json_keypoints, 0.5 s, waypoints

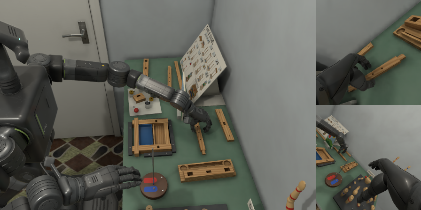R 371 -317 313, 38 18 -91, 82 38 42, 96, tips 15 -12 123, 21 106 124, 4 106 125, -13 107 122, -28 104 102. L 713 100 36, 0 0 -100, -100 -1 0, 40, tips 15 -19 125, 24 -74 125, 7 -75 125, -10 -40 66, -21 -39 60. Base. Camera 461 -706 1021, 5 71 -71, 100 -7 0
{"right": {"points": [325.8, -339.1, 421.8, 323.4, -339.4, 288.5, 419.1, -295.5, 337.2], "thumb": [15.0, -12.0, 123.1], "index": [21.1, 105.6, 124.2], "middle": [4.0, 106.3, 125.3], "ring": [-12.5, 106.7, 121.6], "little": [-28.1, 104.4, 102.2]}, "left": {"points": [713.0, 99.9, 156.1, 683.1, 99.4, 36.1, 743.3, 100.3, 36.2], "thumb": [14.7, -19.2, 124.7], "index": [23.6, -74.2, 125.2], "middle": [6.7, -74.7, 125.4], "ring": [-9.8, -40.1, 66.1], "little": [-21.1, -38.8, 59.6]}, "base": [0.0, 0.0, 0.000]}

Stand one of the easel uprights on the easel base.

{"right": {"points": [325.6, -339.1, 421.7, 323.3, -339.4, 288.5, 419.0, -295.6, 337.2]}, "left": {"points": [712.6, 99.7, 137.3, 682.9, 99.3, 17.3, 743.0, 100.1, 17.4], "thumb": [14.8, -18.9, 124.7], "index": [23.6, -74.7, 125.1], "middle": [6.6, -74.7, 125.3], "ring": [-9.9, -40.4, 65.6], "little": [-20.8, -38.8, 59.7]}, "base": [0.0, -0.1, 0.000]}
